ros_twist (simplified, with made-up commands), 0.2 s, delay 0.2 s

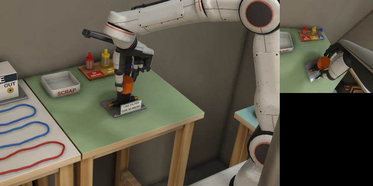R 595 120 102, 0 1 -100, 60 -80 -1, 66, tips 22 23 177, 34 111 178, 9 110 178, -14 59 84, -31 57 77. Camera -466 824 873, 68 -49 -54, -54 -84 8

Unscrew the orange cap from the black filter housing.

twist: {linear: {x: -0.002, y: 0.000, z: -0.001}, angular: {x: -0.04, y: 0.01, z: -1.96}}
gripper: {position: 0.065}
thumb: {thumb_x: 0.000, thumb_y: 0.000, thumb_z: 0.000}
index: {index_x: 0.000, index_y: 0.000, index_z: 0.000}
middle: {middle_x: 0.000, middle_y: 0.000, middle_z: 0.000}
ring: {ring_x: 0.000, ring_y: 0.001, ring_z: 0.011}
little: {little_x: -0.003, little_y: 0.000, little_z: 0.010}
